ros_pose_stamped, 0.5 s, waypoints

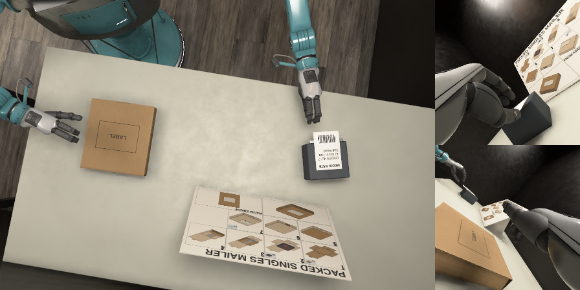R 493 -161 96, 43 44 -79, 55 56 62, 0, tips 64 95 80, 23 72 101, 5 75 107. L 643 516 99, 79 -8 -61, -60 7 -80, 18, tips 15 -30 125, 21 -63 126, 4 -63 126. Base. Camera 723 209 1160, -7 2 -100, 29 96 0
right_pose: {position: {x: 0.4931, y: -0.1614, z: 0.0963}, orientation: {x: 0.358, y: 0.875, z: 0.300, w: 0.124}}
right_gripper: {position: 0.0000}
right_thumb: {thumb_x: 0.0642, thumb_y: 0.0952, thumb_z: 0.0798}
right_index: {index_x: 0.0227, index_y: 0.0725, index_z: 0.1008}
right_middle: {middle_x: 0.0049, middle_y: 0.0748, middle_z: 0.1070}
left_pose: {position: {x: 0.6427, y: 0.5155, z: 0.0989}, orientation: {x: -0.597, y: 0.668, z: -0.326, w: 0.302}}
left_gripper: {position: 0.0183}
left_thumb: {thumb_x: 0.0151, thumb_y: -0.0300, thumb_z: 0.1245}
left_index: {index_x: 0.0213, index_y: -0.0633, index_z: 0.1255}
left_middle: {middle_x: 0.0044, middle_y: -0.0633, middle_z: 0.1258}
base: {forward: 0.0000, left: 0.0000, turn_left: 0.000}

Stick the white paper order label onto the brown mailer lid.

right_pose: {position: {x: 0.4924, y: -0.1618, z: 0.0956}, orientation: {x: 0.358, y: 0.875, z: 0.301, w: 0.124}}
right_thumb: {thumb_x: 0.0645, thumb_y: 0.0957, thumb_z: 0.0796}
right_index: {index_x: 0.0227, index_y: 0.0724, index_z: 0.1009}
right_middle: {middle_x: 0.0049, middle_y: 0.0747, middle_z: 0.1070}
left_pose: {position: {x: 0.6815, y: 0.5478, z: 0.0829}, orientation: {x: -0.627, y: 0.634, z: -0.322, w: 0.318}}
left_gripper: {position: 0.0191}
left_thumb: {thumb_x: 0.0150, thumb_y: -0.0298, thumb_z: 0.1242}
left_index: {index_x: 0.0206, index_y: -0.0634, index_z: 0.1252}
left_middle: {middle_x: 0.0043, middle_y: -0.0638, middle_z: 0.1253}
base: {forward: 0.0003, left: -0.0002, turn_left: 0.000}
